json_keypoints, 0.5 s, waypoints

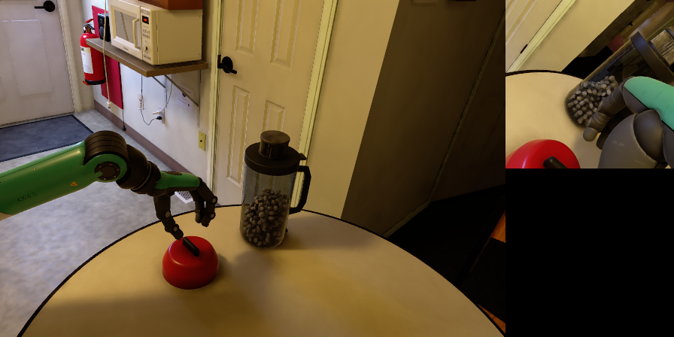R 552 -205 883, 15 -23 -96, 99 1 15, 44, tips 22 26 153, 30 90 155, 6 90 154. Camera 147 -730 1423, 65 57 -50, 70 -71 9
{"arm": {"points": [534.6, -177.9, 998.7, 520.7, -205.3, 878.4, 583.6, -204.7, 887.8], "thumb": [21.6, 25.8, 153.2], "index": [29.7, 90.0, 154.6], "middle": [6.2, 89.8, 154.1]}}

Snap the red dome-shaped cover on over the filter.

{"arm": {"points": [534.6, -177.1, 988.9, 525.1, -204.8, 869.5, 578.4, -204.1, 877.2], "thumb": [21.6, 31.8, 153.2], "index": [29.7, 85.0, 154.6], "middle": [6.2, 85.8, 154.1]}}
